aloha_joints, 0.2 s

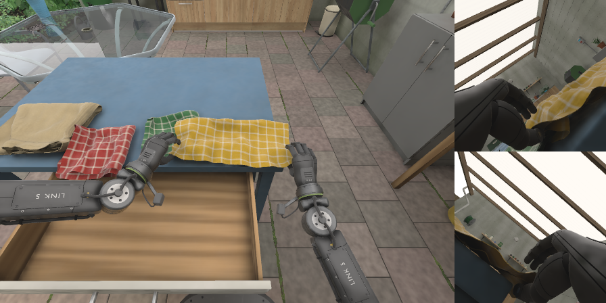R joints -14 17 -10 119 -89 -11 101, 504 -183 813, 91 10 -41, 41 5 91, 31, tips 13 16 104, 17 60 105, 3 59 106, -11 60 102, -23 56 92. L joints 80 63 -120 125 -50 -51 124, 508 152 832, 70 -31 -64, -59 26 -77, 22, tips 12 -22 104, 17 -57 105, 4 -57 105, -10 -57 102, -23 -58 92. Torso joints 604. Base. Head 0 50. Camera 129 1 1270, 64 0 -77, 0 -100 0
[1.397, 1.098, -2.102, 2.186, -0.869, -0.894, 2.170, 0.28, 0.012, -0.022, 0.104, 0.017, -0.057, 0.105, 0.004, -0.057, 0.105, -0.010, -0.057, 0.102, -0.023, -0.058, 0.092, -0.253, 0.298, -0.175, 2.073, -1.555, -0.189, 1.756, 0.38, 0.013, 0.016, 0.104, 0.017, 0.060, 0.105, 0.003, 0.059, 0.106, -0.011, 0.060, 0.102, -0.023, 0.056, 0.092, 0.604, 0.000, 0.000, 0.000, 0.000, 0.871]

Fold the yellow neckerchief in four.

[1.397, 1.098, -2.103, 2.186, -0.870, -0.894, 2.170, 0.28, 0.012, -0.022, 0.104, 0.017, -0.057, 0.105, 0.004, -0.057, 0.105, -0.010, -0.057, 0.102, -0.023, -0.058, 0.092, -0.259, 0.308, -0.184, 2.070, -1.601, -0.202, 1.805, 0.27, 0.013, 0.021, 0.104, 0.017, 0.055, 0.105, 0.003, 0.053, 0.106, -0.011, 0.055, 0.102, -0.023, 0.051, 0.092, 0.604, 0.000, 0.000, 0.000, -0.003, 0.871]
